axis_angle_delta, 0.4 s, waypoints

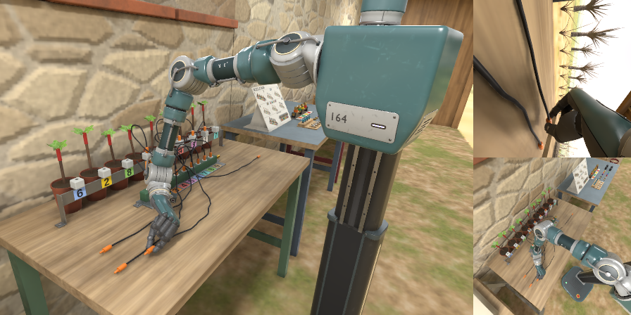R 332 -377 30, 75 23 -62, -26 96 3, 0, tips 14 36 124, 16 58 127, 7 44 67, -10 40 59, -21 40 53. Base. Camera 653 213 558, -68 -63 -37, -70 72 6

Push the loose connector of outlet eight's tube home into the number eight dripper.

position: -1.7 -3.9 5.6; rotation: -0.28 0.74 0.61 19.5; thumb: 0.2 1.1 -0.3; index: 0.1 -1.1 -0.3; middle: 0.0 0.1 -0.4; ring: 0.0 0.1 -0.2; little: 0.0 0.1 -0.1
base: 0.0 0.0 0.0
